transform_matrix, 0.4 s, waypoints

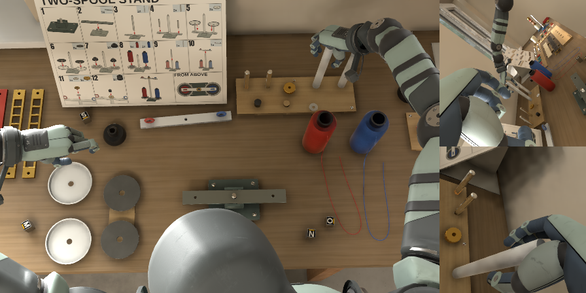R 666 -221 911, -1 0 -100, 71 70 -1, 36, tips 13 15 105, 20 63 105, 5 64 105, -9 33 55. L 383 278 1073, 9 -41 -91, -19 89 -42, 28, tips 13 -11 90, 13 -67 91, 5 -36 62, -8 -34 55. Base. Camera 77 30 1935, 35 0 -94, -3 -100 -1
right matrix: -0.704 0.710 -0.009 0.666 0.710 0.704 -0.001 -0.221 0.005 -0.007 -1.000 0.911; gripper: 0.036; thumb: 0.013 0.015 0.105; index: 0.020 0.063 0.105; middle: 0.005 0.064 0.105; ring: -0.009 0.033 0.055
left matrix: -0.977 -0.192 0.088 0.383 -0.212 0.886 -0.412 0.278 0.001 -0.422 -0.907 1.073; gripper: 0.028; thumb: 0.013 -0.011 0.090; index: 0.013 -0.067 0.091; middle: 0.005 -0.036 0.062; ring: -0.008 -0.034 0.055
base: 0.000 0.000 0.000

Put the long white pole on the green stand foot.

right matrix: -0.704 0.710 -0.007 0.666 0.710 0.704 -0.001 -0.221 0.005 -0.006 -1.000 0.910; gripper: 0.027; thumb: 0.013 0.020 0.105; index: 0.020 0.060 0.105; middle: 0.005 0.061 0.105; ring: -0.009 0.033 0.056
left matrix: -0.977 -0.192 0.088 0.383 -0.212 0.886 -0.413 0.278 0.001 -0.422 -0.907 1.073; thumb: 0.012 -0.011 0.091; index: 0.012 -0.068 0.091; middle: 0.005 -0.037 0.062; ring: -0.008 -0.034 0.054
